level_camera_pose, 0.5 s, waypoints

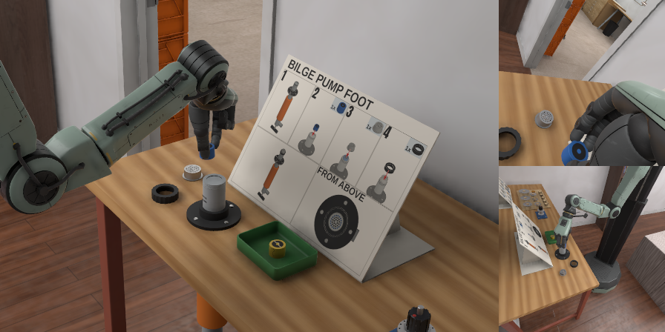R -58 774 1436, 1 100 5, 17 -5 98, 22, tips 19 36 148, 31 77 150, 8 77 149, -13 52 68. Base. Camera 918, 2 50 87, 100 -3 0
R486693609501600505517495598022t500500500i500500500m500500500r500500500 B500500500

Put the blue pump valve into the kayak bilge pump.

R490699601501600504517496598007t502513496i499492497m500496499r500499500
